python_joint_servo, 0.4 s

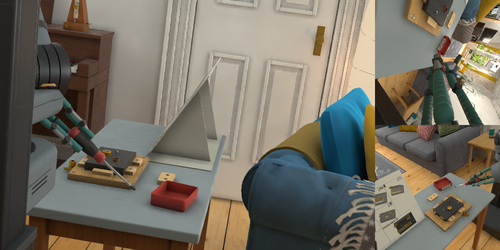R joints 6 -53 31 138 -66 66 1, 434 -52 128, 14 -75 -65, 91 -15 38, 32. Torso joints 676. Camera -883 -416 529, 97 9 -24, 13 -98 12
arm.servo_j([0.107, -0.923, 0.543, 2.412, -1.149, 1.157, 0.018])
arm.gripper.move(0.032)
torso.move(0.676)

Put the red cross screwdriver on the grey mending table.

arm.servo_j([0.123, -0.986, 0.719, 2.359, -1.148, 1.072, 0.164])
arm.gripper.move(0.029)
